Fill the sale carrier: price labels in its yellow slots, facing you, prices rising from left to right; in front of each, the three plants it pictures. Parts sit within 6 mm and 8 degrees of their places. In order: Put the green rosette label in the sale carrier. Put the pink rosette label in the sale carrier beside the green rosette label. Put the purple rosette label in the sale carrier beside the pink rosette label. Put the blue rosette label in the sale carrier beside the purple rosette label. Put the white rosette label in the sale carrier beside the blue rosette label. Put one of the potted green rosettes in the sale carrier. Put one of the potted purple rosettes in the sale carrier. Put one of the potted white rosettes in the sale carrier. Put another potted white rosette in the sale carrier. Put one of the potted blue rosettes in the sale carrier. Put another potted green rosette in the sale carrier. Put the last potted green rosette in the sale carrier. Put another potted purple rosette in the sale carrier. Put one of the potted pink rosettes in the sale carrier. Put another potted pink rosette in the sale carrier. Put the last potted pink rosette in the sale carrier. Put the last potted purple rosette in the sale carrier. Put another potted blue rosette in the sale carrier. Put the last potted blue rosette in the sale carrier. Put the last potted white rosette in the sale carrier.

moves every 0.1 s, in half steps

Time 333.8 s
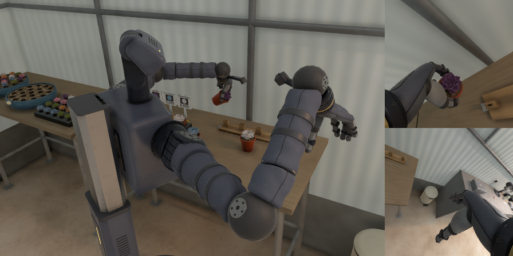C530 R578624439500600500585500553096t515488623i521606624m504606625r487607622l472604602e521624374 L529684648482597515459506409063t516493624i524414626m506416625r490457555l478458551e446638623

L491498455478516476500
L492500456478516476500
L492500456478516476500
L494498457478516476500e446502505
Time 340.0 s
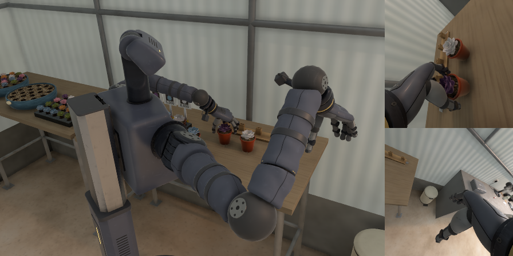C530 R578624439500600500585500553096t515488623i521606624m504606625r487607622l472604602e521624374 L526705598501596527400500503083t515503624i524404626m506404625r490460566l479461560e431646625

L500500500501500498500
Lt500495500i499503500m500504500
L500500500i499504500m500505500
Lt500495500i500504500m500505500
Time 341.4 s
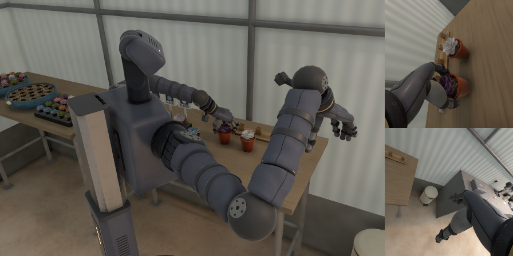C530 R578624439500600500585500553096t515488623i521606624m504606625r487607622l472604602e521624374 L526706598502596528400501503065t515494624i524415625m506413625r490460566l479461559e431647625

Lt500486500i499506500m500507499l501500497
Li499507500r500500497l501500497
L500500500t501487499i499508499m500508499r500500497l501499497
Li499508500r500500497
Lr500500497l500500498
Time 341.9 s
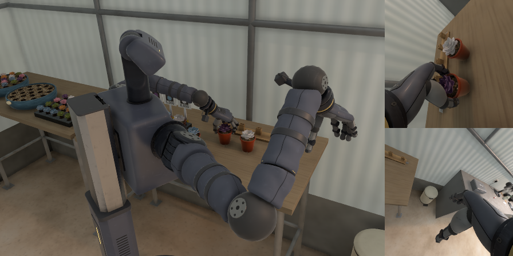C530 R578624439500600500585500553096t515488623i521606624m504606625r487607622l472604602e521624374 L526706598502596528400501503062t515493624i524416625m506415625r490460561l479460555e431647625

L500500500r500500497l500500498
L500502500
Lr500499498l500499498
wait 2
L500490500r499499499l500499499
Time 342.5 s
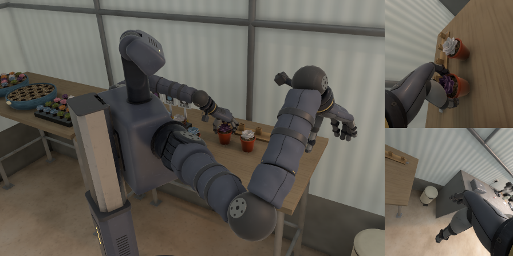C530 R578624439500600500585500553096t515488623i521606624m504606625r487607622l472604602e521624374 L526706598502596528400501503062t515493624i523417625m506415625r490459558l479459552e431647625

L500474500
L500450500
L500430500t500486500r500499499e501466503
L500416500e500456504
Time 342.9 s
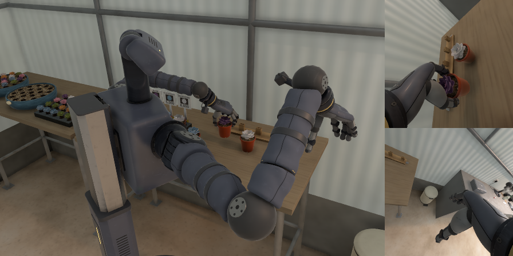C530 R578624439500600500585500553096t515488623i521606624m504606625r487607622l472604602e520624374 L526694598502596528400501503062t516493624i523416625m506415625r490458557l478459551e430642625

L496410498
L488416497499500502500
L480430495r500499499
L476456495
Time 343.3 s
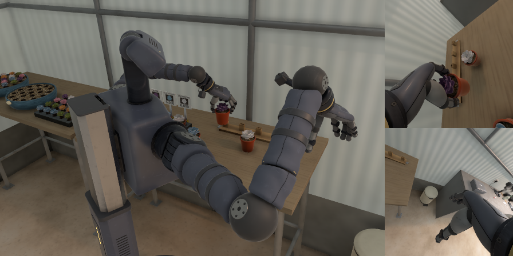C530 R578624439500600500585500553096t515488623i521606624m504606625r487607622l472604602e521624374 L523677598501596528400500503062t515493624i523416625m506415625r490458556l478459551e429635626

L478482496501500503500
L487494498
hold
hold
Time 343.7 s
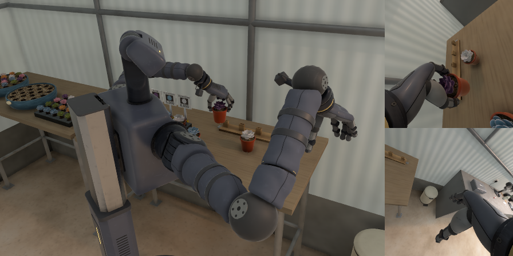C530 R578624439500600500585500553096t515488623i521606624m504606625r487607622l472604602e521624374 L520676597500596528400499503062t515493624i523416625m506415625r490457556l478459551e427634626

L501500498
B499500501
B491500508
B477500522
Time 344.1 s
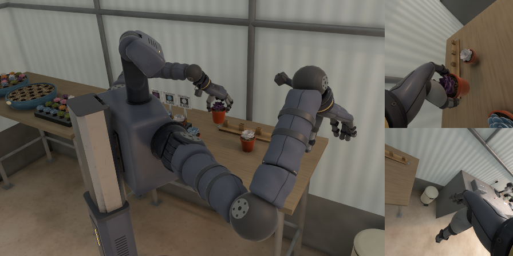C530 R577625440499600500584501554096t515488623i521606624m504606625r487607622l472604602e521624374 L517676597499596528400498502062t516493624i523416625m506415625r490457556l478459551e425634625

L492496498 B462499537
R487494496 L486494497 B452498548
B447497552
R497498501 B447497550
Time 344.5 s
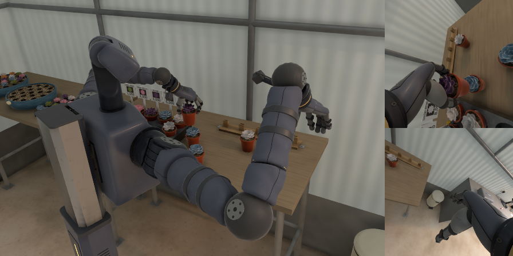C530 R563624448500600500575500566096t515488623i521606624m504606625r487607622l472604602e520625374 L480676595496596527401499487062t515493624i523416625m506415625r490457556l478459551e389634610

B454498543
R507504499 L507500499500500500500 B465499531
B480499518
R505502503
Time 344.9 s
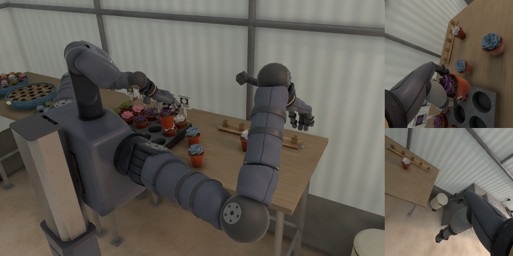C530 R555624450500600500569500572096t515488623i521606624m504606625r487607622l472604602e518625374 L460675589494596527402500479062t515493624i523416625m506415625r490457556l478459551e364634595

hold
L507502504
Lt499486499
hold
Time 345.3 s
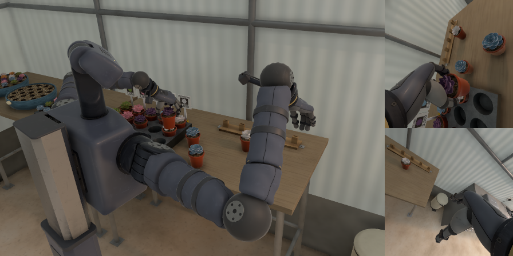C530 R557624451500600500569500572096t515488623i521606624m504606625r487607622l472604602e518625374 L462676590493596527402499479062t515493624i523416625m506415625r490457556l478459551e364634595

hold
R500500500
hold
hold
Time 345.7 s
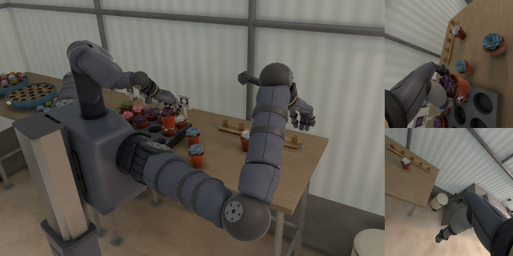C530 R557624451500600500569500572096t515488623i521606624m504606625r487607622l472604602e518624374 L462676590493596527402499479062t514493624i523417625m506415625r490457556l478459551e364634595

hold
L487498505
L470498512
L445498522500502500500
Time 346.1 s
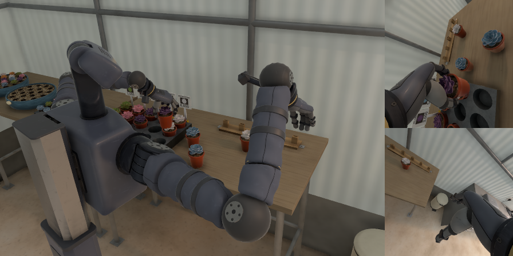C530 R557624451500600500569500572096t515488623i521606624m504606625r487607622l472604602e518624374 L458676592493596527402499479062t514493624i523416625m506415625r490457556l478459551e360634594

L424498532500504500500
L411498537500504500500
L406498538500504500500
L403500539500504500500
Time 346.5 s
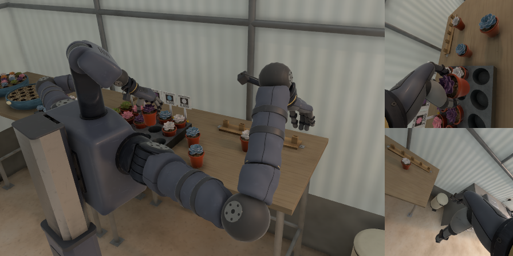C530 R556624451500600500569500572096t515488623i521606624m504606625r487607622l472604602e518624374 L438676600495596527402500482062t514493624i523417625m506415625r490457556l478459551e339634584

L405500540500504500500
L405502540500504500500t501486500
L408508538500504500500
L422528533500504500500
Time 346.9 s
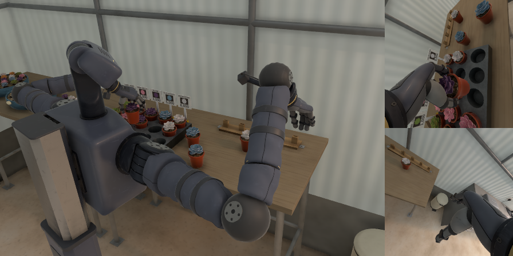C530 R556624451500600500569500572096t515488623i521606624m504606625r487607622l472604602e518624374 L417677609496596528401500485062t515493624i523417625m506415625r490457556l478459551e322634569

L440548526e466500461
L466546515e483504480
L489534504
L500516500
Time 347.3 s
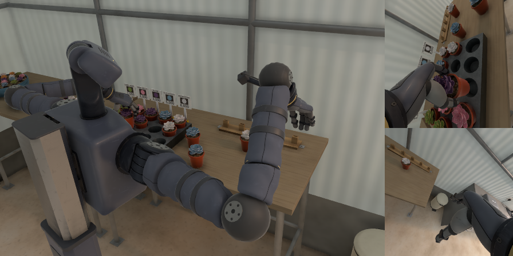C530 R556624451500600500569500572096t515488623i521606624m504606625r487607622l472604602e518624374 L411687612496596527401500486062t515493625i523417625m506415625r490457556l478459551e317634563

hold
hold
L500500500
hold
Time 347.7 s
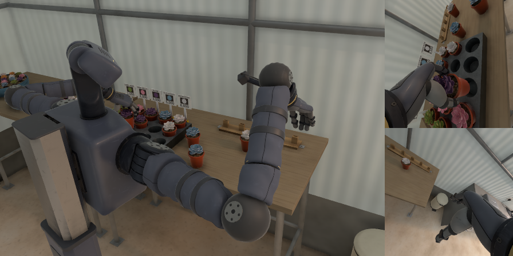C530 R556624451500600500569500572096t515488623i521606624m504606625r487607622l472604602e518624374 L411687612496596528401500486062t515493625i523417625m506415625r490457556l478459551e317634563

L501508498
L501520498
L501540498
L500558500
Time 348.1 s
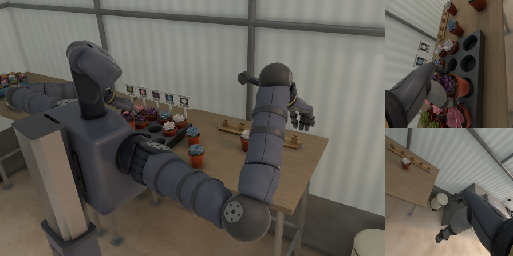C530 R556624451500600500569500572096t515488623i521606624m504606625r487607622l472604602e518624374 L411693612496596528401500486062t515493625i523417625m506415625r490457556l478459551e317634564

L500560500
L500554500
L500538500
L501522498t501489500i500505500m500505500
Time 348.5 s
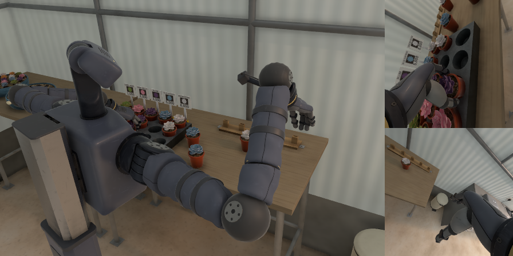C530 R556624451500600500569500572096t515488623i521606624m504606625r487607622l472604602e518624374 L411704612496596527401500486062t515493625i523417625m506415625r490457556l478459551e319634566

L500508500t500496500i500502500m500502500
L500500500t500501500i500499500m500499500
Lt500502500i500498500m500498500
Lt500503500i500497500m500497500
Lt500504500i500496500m500496500
Lt500508500i500490500m500491500r500500503l500500503
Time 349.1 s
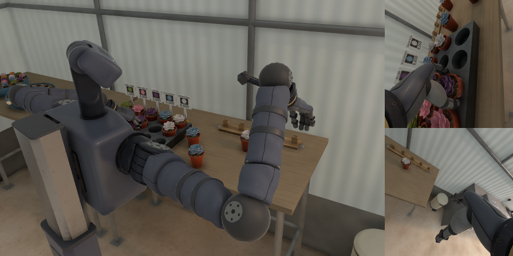C530 R556624451500600500569500572096t515488623i521606624m504606625r487607622l472604602e518624374 L411705612496596528401500486070t515497625i524413626m506411625r490457556l478459551e320634567

Lt500505500r500501504l500501503
Lm500495500r500502507l501502506
L500498500r500501504
L500486500r500500504l500500503
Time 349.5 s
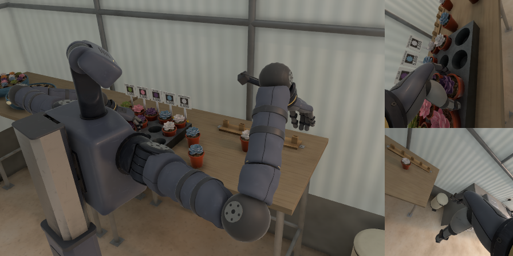C530 R556624451500600500569500572096t515488623i521606624m504606625r487607622l472604602e518624374 L411704612496596528401500486083t515502625i524405626m506404625r490459562l479460557e319634567

L500468500r500500502l500500502
L503442499r500500502l500500502
L511422496r500500502
L541430489r500500502
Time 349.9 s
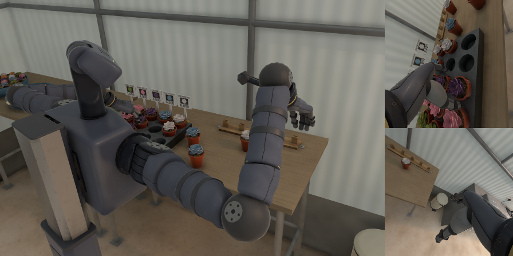C530 R556624451500600500569500572096t515488623i521606624m504606625r487607622l472604602e518624374 L412693611496596528401500486083t515502624i524405626m506404625r490459565l479460559e318633565

L573450482r500501501
L593474479
L600492478
L601500476
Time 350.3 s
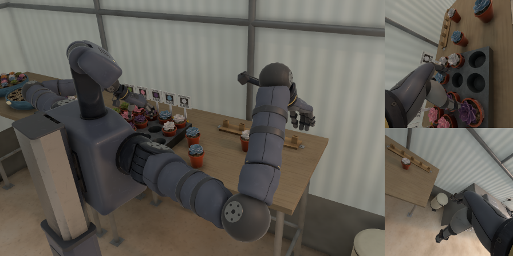C530 R556624451500600500569500572096t515488623i521606624m504606625r487607622l472604602e518624374 L431686607496596527401500486083t515502624i524405626m506404625r490460566l479460559e331635578

Re500502500 L602500474e587504563
L602500474e594500557
L602498474501502498500e596502549
L602500474
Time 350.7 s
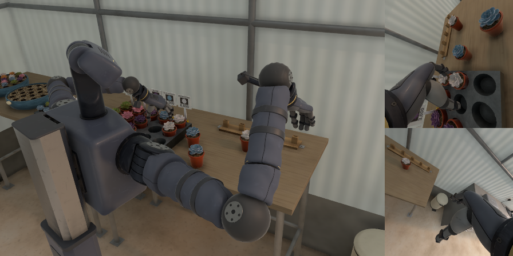C530 R556624451500600500569500572096t515488623i521606624m504606625r487607622l472604602e518625374 L454686601496596527401500486083t515502624i524405626m506404625r490460566l479460559e352636591

L601500476
L601502476
L599504475
L592514476e600506509
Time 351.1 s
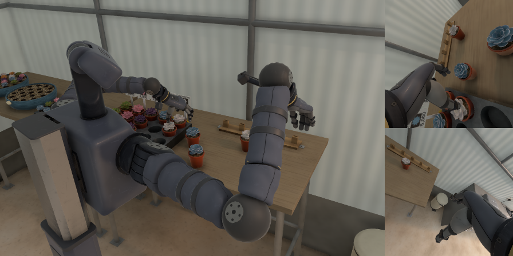C530 R556624451500600500569500572096t515488623i521606624m504606625r487607622l472604602e518625374 L476686596496596527401500486083t515502624i524405626m506404625r490460566l479460559e375638597

L579524479e583508503
L550528489
L521528494
L503516499
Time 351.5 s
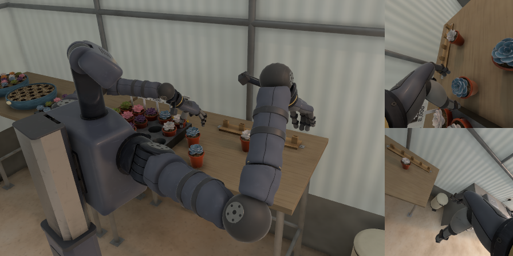C530 R557624451500600500569500572096t515488623i521606624m504606625r487607622l472604602e518625374 L488692592496596528401500486083t515502625i524405626m506404625r490460566l479460559e388640597

L498506499498500499500
hold
hold
L500510500
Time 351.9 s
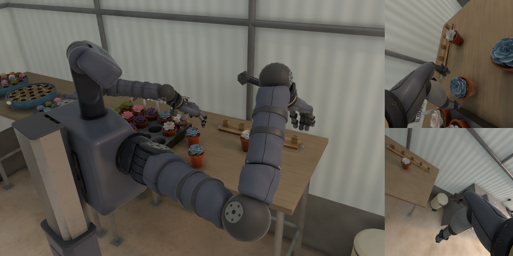C530 R556624451500600500569500572096t515488623i521606624m504606625r487607622l472604602e518625374 L488693592496596527401500486083t515502625i524405626m506404625r490460566l479460559e388641597

L500526500
L499544502502500501500
L500554500t500496500i500503500m500504500
L500544500i500504500m500505500
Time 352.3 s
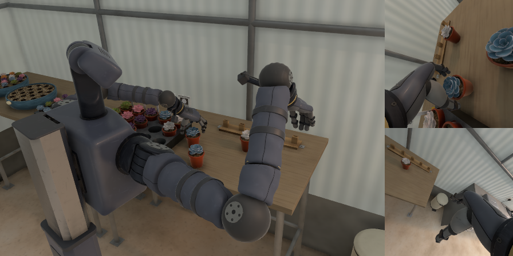C530 R556624451500600500569500572096t515488623i521606624m504606625r487607622l472604602e518625374 L488702592496596528401500486081t515501625i524405626m506405625r490460566l479460559e389645596

L500528500t500496500i500504500m500505500
L500514500t500496500i500504500m500505500
Lt500496500i500504500m500505500
Lt500496500i500504500m500505500
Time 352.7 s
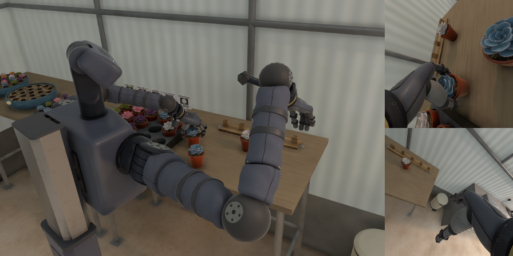C530 R556624451500600500569500572096t515488623i521606624m504606625r487607622l472604602e518625374 L488706593496596528401500486070t515496625i524411626m506412625r490460566l479460559e389647596

L500500500t500496500i500504500m500505500
Lt500501500i500504500m500501500
L500502500i500504500
Li500499500m500499500
Lt500494500i500501500m500503500
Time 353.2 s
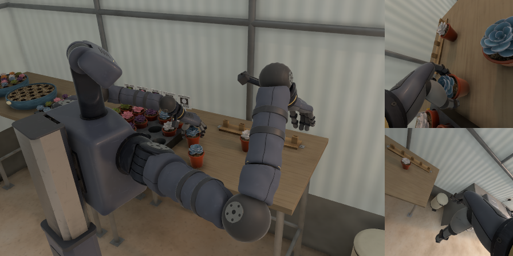C530 R556624451500600500569500572096t515488623i521606624m504606625r487607622l472604602e518625374 L488706593496596528401500486065t515495625i524415626m506414626r490460566l479460559e389648596

Lt500489500i500503500m500505499r500500497l500500498
Lt501485500i499506500m500507499
L500496500t500487500m500507499r500500497l501500497
L500486500t500487500i499507500m500508499r500500497
L500468500t500488499m500509499r500500497l501499498e501480503
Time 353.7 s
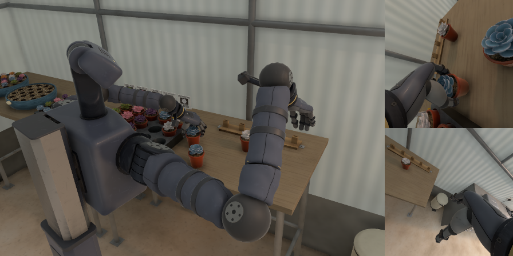C530 R556624451500600500569500572096t515488623i521606624m504606625r487607622l472604602e518625374 L488704593496596528401500486062t515492625i523416626m506415625r490460562l479460556e389647596

L500442500r500500497l500500498e496468505
L497418501t500487499m500508499r500500497l500500498e496458505
L488406505
L474406512500498500500i500505500m500507499r500499497l500499498
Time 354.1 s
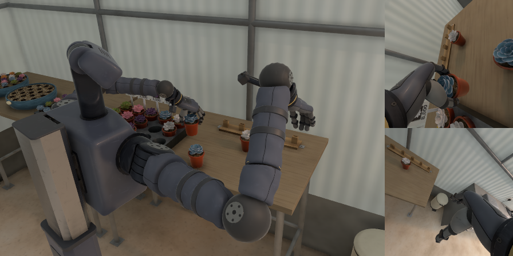C530 R556624451500600500569500572096t515488623i521606624m504606625r487607622l472604602e518625374 L487686593496596528401500486062t515493624i523417626m506415625r490460559l479460554e387639597

L452424525
L432444538500496500500
L417468546498494499500r499499499l500499498
L412488548498494499500e409492487
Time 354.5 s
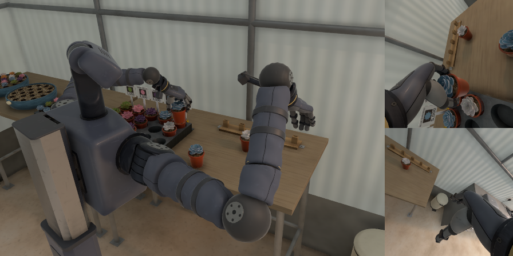C530 R556624451500600500569500572096t515488623i521606624m504606625r487607622l472604602e518625374 L471676602496596527402501483062t515493624i524417626m506415625r490459557l478459551e372634596

L412498548500494500500
L412498548500494500500r500498499
L411504550499496502500
L414510549499496502500
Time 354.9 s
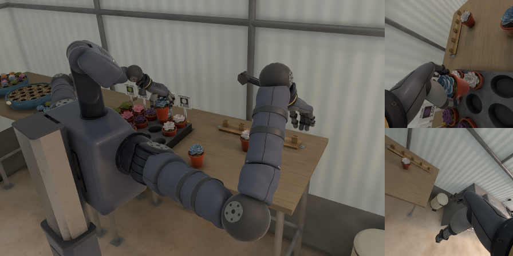C530 R556624451500600500569500572096t515488623i521606624m504606625r487607622l472604602e518624374 L451676613495596527402500479062t515493624i524417626m506415625r490457556l478458551e353634591

L427530540500496500500
L446546529500496500500
L470546516
L490534506
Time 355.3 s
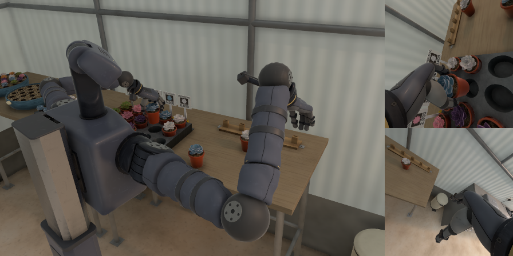C530 R556624451500600500569500572096t515488623i521606624m504606625r487607622l472604602e518624374 L441685619494596527403500477062t515493624i524417626m506415625r490457556l478458551e342636586

L500516500
L501504498
hold
hold
L500508500
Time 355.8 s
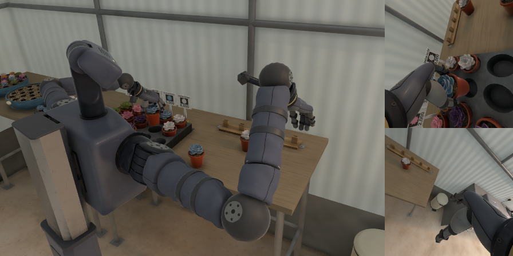C530 R556624451500600500569500572096t515488623i521606624m504606625r487607622l472604602e518624374 L441687619494596527403500477062t515493624i524417626m506415625r490457556l478458551e342637586

L501522498
L501542498
L500556500
L500558500
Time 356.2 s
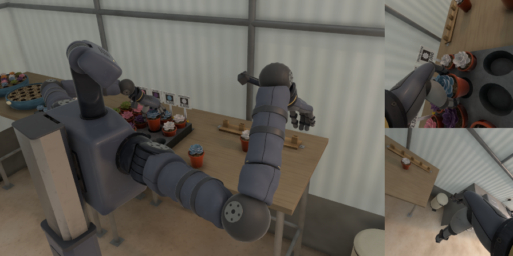C530 R556624451500600500569500572096t515488623i521606624m504606625r487607622l472604602e518624374 L441696619494596526403500477062t515493624i524417626m506415625r490457556l478458551e343639586

L498554499
L498538499
L500522500t499490500i499504500m500505500e507500504
Lt500497500i500501500m500502500
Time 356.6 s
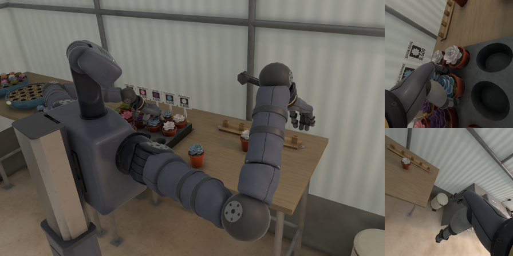C530 R556624451500600500569500572096t515488623i521606624m504606625r487607622l472604602e518624374 L441705619494596526403500477062t515493624i524417626m506415625r490457556l478458551e344640587

Lt500501500i500499500m500499500
Lt500502500i500498500m500498500
Lt500503500i500497500m500497500
Lt500504500i500496500m500496500
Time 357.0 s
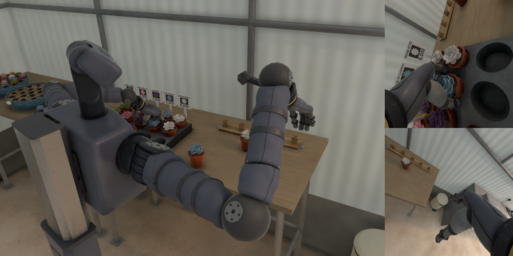C530 R556624451500600500569500572096t515488623i521606624m504606625r487607622l472604602e518624374 L441705619494596527403500477068t515496624i524414626m506412626r490457556l478458551e344640587

Lt500508500i500488500m500491500r500502504l500501504
Lt500506500i500491500r500501504l500501503
Lr500502507l501502506
L500498500r500500504l500500503
